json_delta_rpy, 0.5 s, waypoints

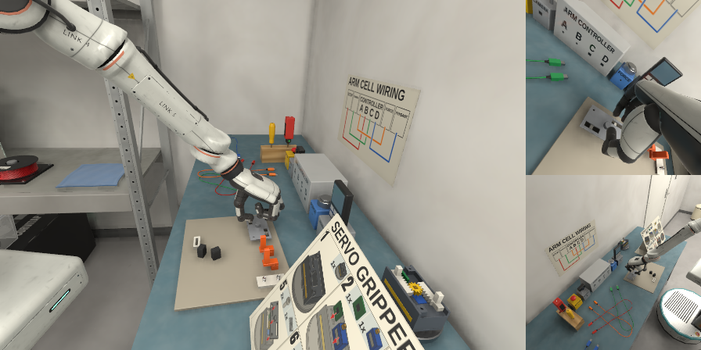R 525 460 43, 0 -1 -100, 97 26 0, 15, tips 24 41 154, 24 92 157, 9 62 105, -14 58 93, -30 55 85. Base. Camera 581 -190 518, -7 90 -44, 100 9 4

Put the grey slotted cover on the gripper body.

{"arm": {"position": {"x": -0.8, "y": 0.3, "z": -23.1}, "rotation": {"roll": 0.2, "pitch": 0.0, "yaw": 0.0}, "thumb": {"thumb_x": 0.1, "thumb_y": -0.8, "thumb_z": 0.8}, "index": {"index_x": -0.3, "index_y": 0.2, "index_z": -0.1}, "middle": {"middle_x": 0.0, "middle_y": 0.1, "middle_z": 0.2}, "ring": {"ring_x": 0.0, "ring_y": 0.1, "ring_z": -0.5}, "little": {"little_x": 0.4, "little_y": 0.0, "little_z": 0.0}}, "base": {"forward": -0.1, "left": 0.1, "turn_left": 0.0}}
